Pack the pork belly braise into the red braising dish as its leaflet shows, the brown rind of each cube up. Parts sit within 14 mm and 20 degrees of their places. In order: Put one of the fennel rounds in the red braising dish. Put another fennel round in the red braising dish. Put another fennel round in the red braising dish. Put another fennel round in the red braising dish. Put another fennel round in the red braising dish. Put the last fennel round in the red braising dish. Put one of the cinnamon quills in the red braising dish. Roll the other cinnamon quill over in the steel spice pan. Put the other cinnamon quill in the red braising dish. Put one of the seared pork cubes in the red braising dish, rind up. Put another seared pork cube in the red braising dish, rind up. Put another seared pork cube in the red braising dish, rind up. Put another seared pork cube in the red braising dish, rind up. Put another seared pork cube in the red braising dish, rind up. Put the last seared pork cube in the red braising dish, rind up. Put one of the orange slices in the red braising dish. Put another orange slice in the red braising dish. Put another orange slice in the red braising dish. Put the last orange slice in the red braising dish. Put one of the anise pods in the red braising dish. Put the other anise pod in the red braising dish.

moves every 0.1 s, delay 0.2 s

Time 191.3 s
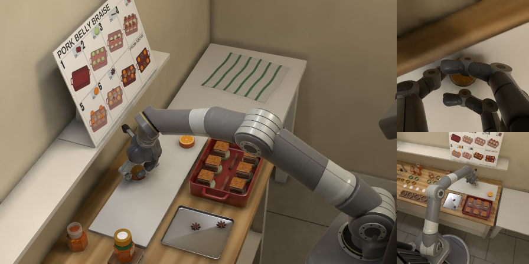C540 R442831598476594524572500570056t500460676i530479641m500540679r470479641e533730526

Rm500495499
Rt500502500m500493499
Rt500504499m500492498
Rt500505499m500492498
Rt500506498
Rt500507499
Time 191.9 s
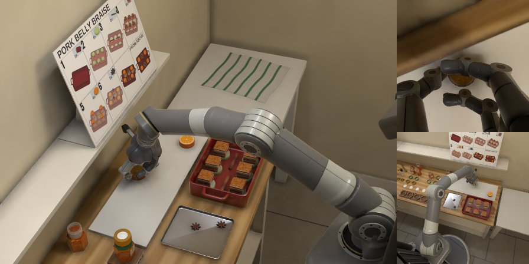C540 R442830598476594524572500570051t500460676i530479641m500535678r470479641e533730526

hold
R500499500
R501494500
R504487499
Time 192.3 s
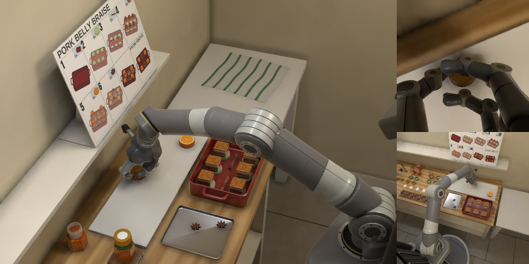C540 R442831598476594524572500570048t500462676i530479641m500534678r470479641e533730526

R513478495
R523473492
R536471489500501500500
R546473487500502500500
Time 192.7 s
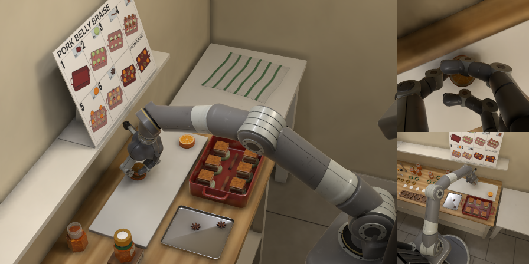C540 R444825597476594525572500570047t500463676i530479641m500534678r470479641e535726525

R554481488500503500500
R557491490
R559498493499502499500
R559501494499503499500
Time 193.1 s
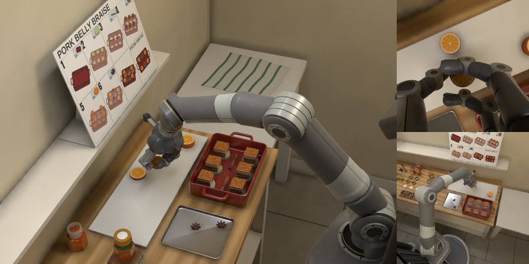C540 R463814592475593526573501568046t500464676i530479641m500534678r470479641e551710518

R556505494500503499500
R550508493500502498500
R538510494500502498500
R526509496
